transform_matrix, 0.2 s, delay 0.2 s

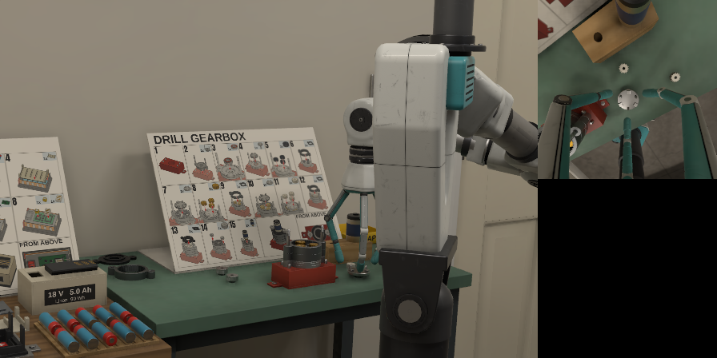R 186 -491 34, 0 0 -100, -98 20 0, 65, tips 0 -38 199, 34 20 199, -34 19 199. Base. Camera -153 1188 500, 30 -94 -18, -95 -31 4
matrix: -0.204 -0.979 -0.002 0.186 -0.979 0.204 0.005 -0.491 -0.004 0.003 -1.000 0.034; gripper: 0.065; thumb: 0.000 -0.038 0.199; index: 0.034 0.020 0.199; middle: -0.034 0.019 0.199
base: 0.000 0.000 0.000

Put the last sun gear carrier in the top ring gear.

matrix: -0.204 -0.979 0.003 0.187 -0.979 0.204 -0.007 -0.492 0.006 -0.004 -1.000 0.017; gripper: 0.054; thumb: 0.000 -0.035 0.199; index: 0.031 0.018 0.199; middle: -0.031 0.018 0.199
